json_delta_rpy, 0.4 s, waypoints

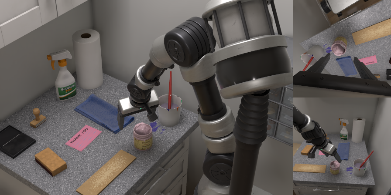R 441 -138 1021, 33 -28 -90, 54 84 -6, 98. Camera -378 891 2149, 47 -63 -61, -81 -59 -1

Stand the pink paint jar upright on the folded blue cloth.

{"arm": {"position": {"x": -27.0, "y": -3.8, "z": -5.7}, "rotation": {"roll": 2.3, "pitch": -2.5, "yaw": -1.9}}}
